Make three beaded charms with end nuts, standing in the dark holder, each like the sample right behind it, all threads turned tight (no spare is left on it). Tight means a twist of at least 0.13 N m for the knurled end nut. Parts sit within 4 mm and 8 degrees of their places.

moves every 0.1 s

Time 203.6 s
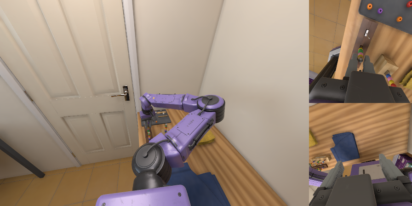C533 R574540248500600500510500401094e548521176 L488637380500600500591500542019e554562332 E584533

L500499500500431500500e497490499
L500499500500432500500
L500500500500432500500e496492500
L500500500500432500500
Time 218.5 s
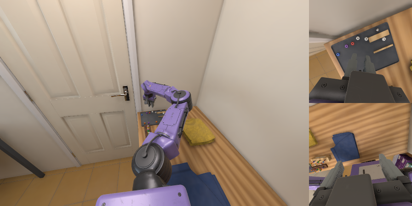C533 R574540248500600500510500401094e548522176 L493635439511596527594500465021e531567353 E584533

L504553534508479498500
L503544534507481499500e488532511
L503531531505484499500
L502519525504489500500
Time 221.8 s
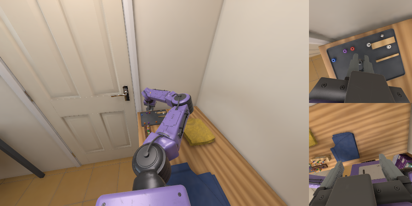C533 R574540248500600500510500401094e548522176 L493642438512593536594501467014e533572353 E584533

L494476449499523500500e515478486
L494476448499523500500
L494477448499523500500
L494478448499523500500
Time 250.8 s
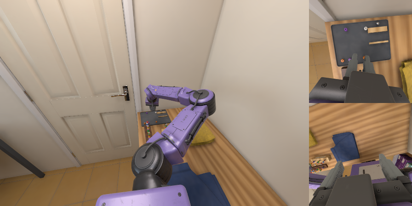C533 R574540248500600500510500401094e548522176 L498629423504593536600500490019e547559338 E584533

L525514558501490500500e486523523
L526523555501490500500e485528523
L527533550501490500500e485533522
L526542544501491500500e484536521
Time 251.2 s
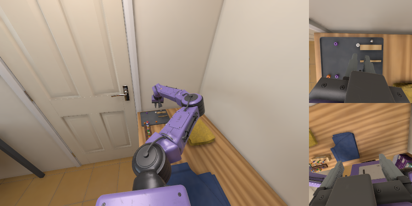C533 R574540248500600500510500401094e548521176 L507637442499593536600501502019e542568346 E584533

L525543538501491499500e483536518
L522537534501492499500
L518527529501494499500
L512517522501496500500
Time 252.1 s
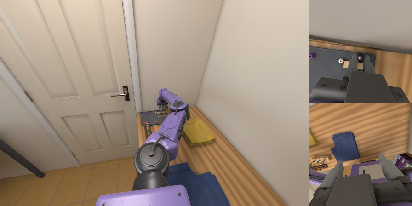C533 R574540248500600500510500401094e548522176 L516651456495593537599500513019e532583355 E584533

hold
L500508501
L500515502
L500520502
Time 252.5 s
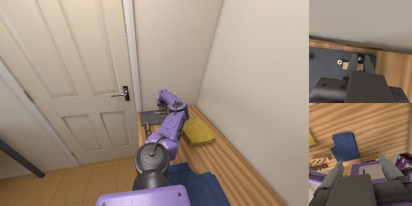C533 R574540248500600500510500401094e548522176 L516654457495593537599500513019e531584355 E584533

L500519501
L500513500
hold
hold
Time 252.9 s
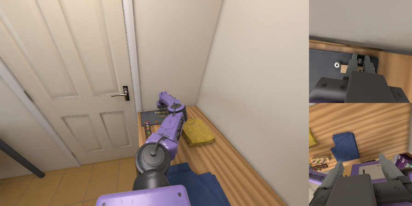C533 R574540248500600500510500401094e548522176 L516658457495593537599500513019e529587355 E584533

L499499500500500500488
hold
L500500500
hold
hold
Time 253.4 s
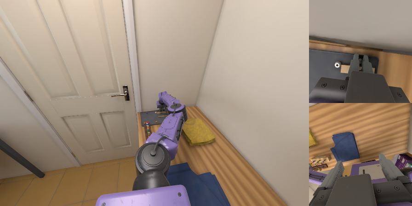C533 R574540248500600500510500401094e548522176 L516658457495593537599500513012e529587356 E584533

hold
L500493500
L499484499
L496470494e514483494
L492459487
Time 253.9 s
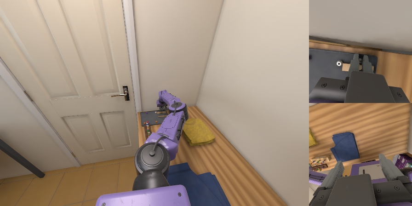C533 R574540248500600500510500401094e548522176 L515654456495593537599500513012e531584355 E584533

L484453475
L478453465
L474457456500500500500e529464475
L472462451e526467473
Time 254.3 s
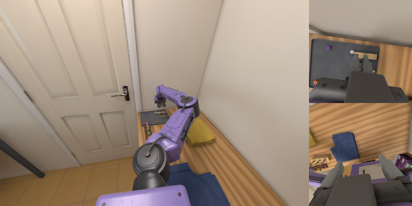C533 R574540248500600500510500401094e548522176 L509638446495593538599500513012e541572348 E584533

L472470446e524472472
L472478443e521475472
L473487440e520480472
L474494437e518483473
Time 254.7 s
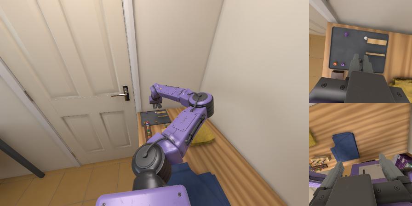C533 R574540248500600500510500401094e548521176 L499629427496592538599500513012e549562338 E584533

L475499436e516486475
L475501438e513487477
L476502444e509491483
L478503451e506494487
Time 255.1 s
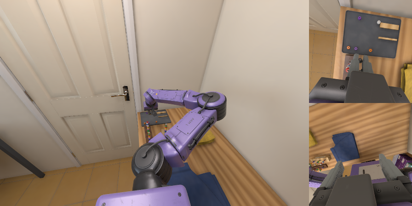C533 R574540248500600500510500401094e548522176 L490629405495592538599500513012e553558330 E584533

L483502464
L489502476
L495502488
L498501495
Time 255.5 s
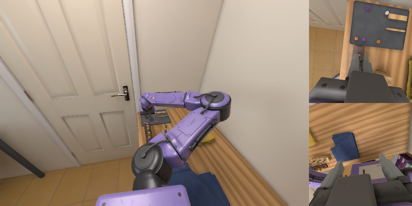C533 R574540248500600500510500401094e548521176 L486629395495593537599500513012e554556327 E584533

hold
hold
L499505500
L499510500
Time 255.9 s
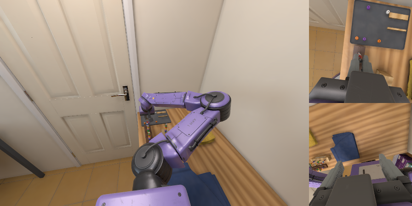C533 R574540248500600500510500401094e548521176 L486630395495593537599500513012e554556328 E584533

L499512500
L500510500
L500507500
L500506500
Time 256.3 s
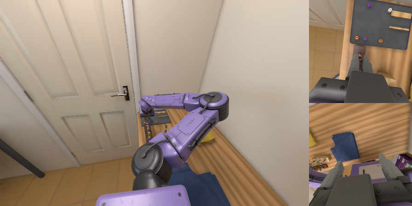C533 R574540248500600500510500401094e548522176 L486633395495593537599500513012e554557329 E584533

L500505500
L500505500
hold
hold
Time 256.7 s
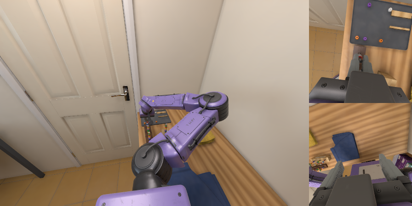C533 R574540248500600500510500401094e548522177 L486634396495593538599500513012e554557329 E584533

hold
hold
hold
hold
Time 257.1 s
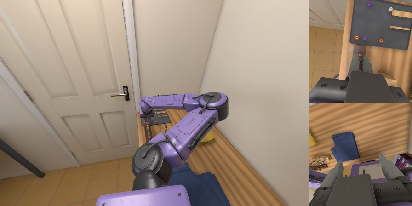C533 R574540248500600500510500401094e548522177 L486635395495593537599500513012e554557329 E584533

L500502500500504500500
L500502500500509500500e498502505
L500502500500515500500
L501502500500519500500
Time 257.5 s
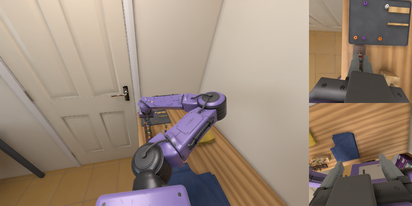C533 R574540248500600500510500401094e548522177 L486635395499593538600500501012e553558330 E584533

L501501500500522500500
L501501500499523500500
L501501500499523500500
L501501500500523500500e489499512
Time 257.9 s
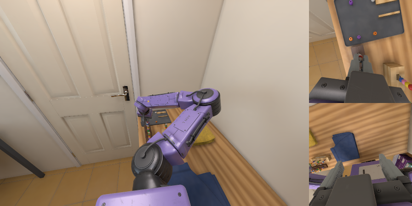C533 R574540248500600500510500401094e548522176 L486635395509593536597500474012e549556334 E584533

L501501499500522500500
L500501500500521500500
L500500500500517500500
L500500499500514500500
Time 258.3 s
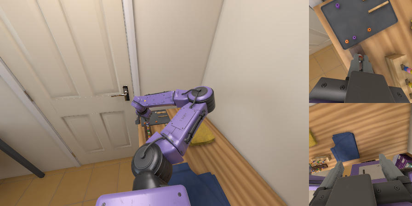C533 R574540248500600500510500401094e548522176 L486635395518593533588500452012e546556338 E584533

hold
L501500500500504500500
hold
hold
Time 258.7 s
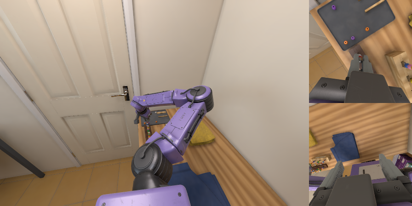C533 R574540248500600500510500401094e548522176 L486635395519593532585500447012e545556339 E584533

hold
L499500500497500502500
L499500500494500504500
L500500500489500507500
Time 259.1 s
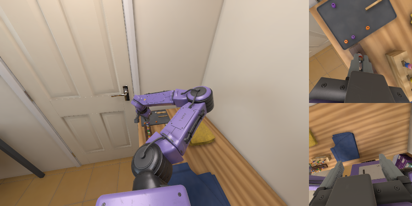C533 R574540248500600500510500401094e548522176 L486635395517595528585500447012e545556339 E584533

L501500500485500509500e507514500
L501500500482500511500
L500501500481500511500
L500501500481500512500
